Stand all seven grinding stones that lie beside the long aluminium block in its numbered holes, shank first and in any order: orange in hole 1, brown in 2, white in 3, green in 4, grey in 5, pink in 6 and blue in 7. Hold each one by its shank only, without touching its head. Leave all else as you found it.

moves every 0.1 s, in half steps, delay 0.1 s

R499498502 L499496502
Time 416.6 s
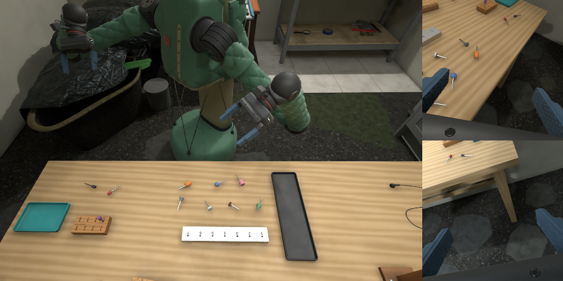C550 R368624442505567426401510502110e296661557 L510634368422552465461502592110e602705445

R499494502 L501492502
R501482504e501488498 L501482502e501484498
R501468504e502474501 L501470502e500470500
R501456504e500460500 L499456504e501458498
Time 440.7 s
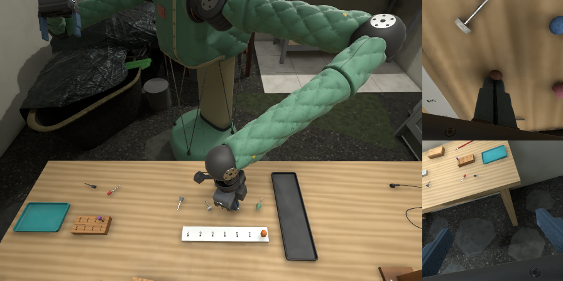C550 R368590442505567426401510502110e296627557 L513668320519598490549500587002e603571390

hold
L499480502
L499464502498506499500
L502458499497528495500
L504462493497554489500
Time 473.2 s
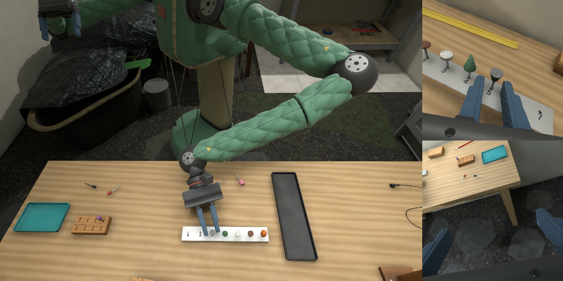C550 R368590442505567426401510502110e296627557 L495663298525539411404500473023e592590380

L495478532504500501500
L503472555523500508500
Re501504498 L514472570545500519500e534432528
L525474580561498525500e548416545
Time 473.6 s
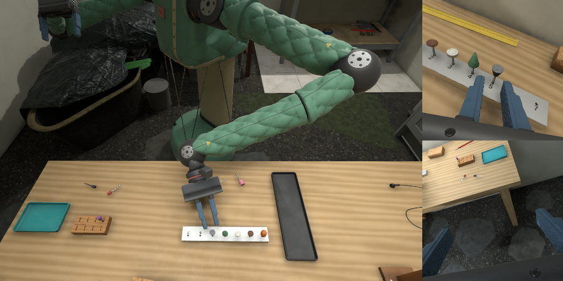C550 R368590442505567426401510502110e296627557 L495660306523549416404499473023e597581383

L536482581569498528500
L544488581573498529500
L548492582575496529500
L546494581574494527500
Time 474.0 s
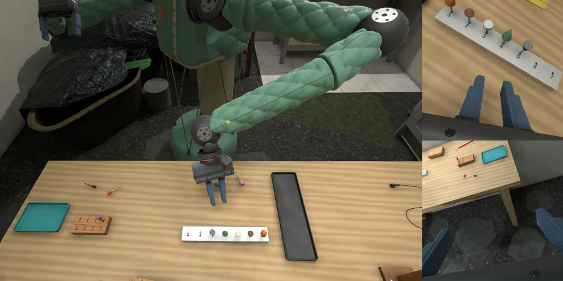C550 R368589442505567426401510502110e296627557 L502657320513582444405495470023e605565393

L546496579574494525500e527458543
L545500575576494525500e521480531
L543504568576494525500e512498516
L534508557569496521500
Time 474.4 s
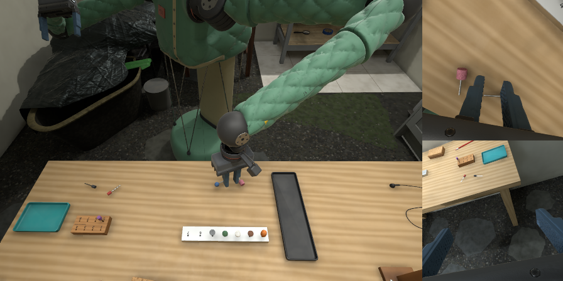C550 R368589442505567426401510502110e296627557 L511657336497600493407495463023e611554404

L526510542558498516500
L515514527539498511500
L508516517519498505500
L504508509508500502500
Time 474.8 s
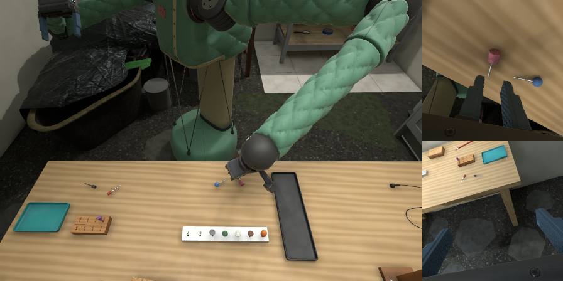C550 R368590442505567426401510502110e296627557 L517660345485593532409499459023e612556404

hold
hold
hold
hold
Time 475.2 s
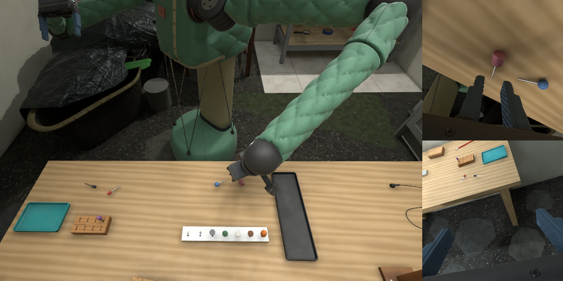C550 R368590442505567426401510502110e296627557 L518662346484592536409500459023e612556403

hold
L501508502
L501516502500498500500
L499520502
L499518502
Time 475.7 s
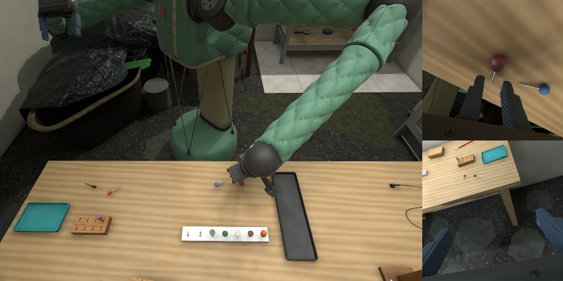C550 R368590442505567426401510502110e296627557 L518664346484592536409500459023e611557403

L499514502
L499506502
hold
L501498504
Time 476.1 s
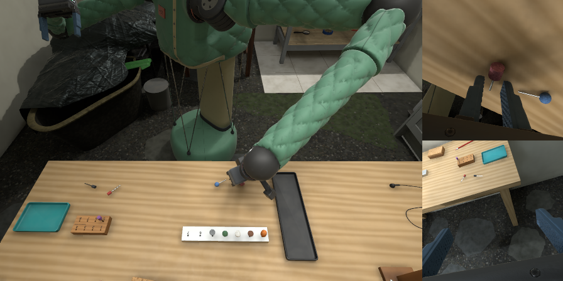C550 R368590442505567426401510502110e296627557 L518667346484592536409500459023e611558401

hold
hold
L499496502500500500477
hold
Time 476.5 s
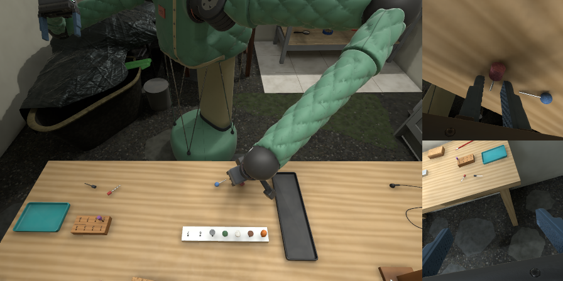C550 R368590442505567426401510502110e296627557 L518668346484592536409500459023e611558401

hold
L501496502
hold
hold
hold
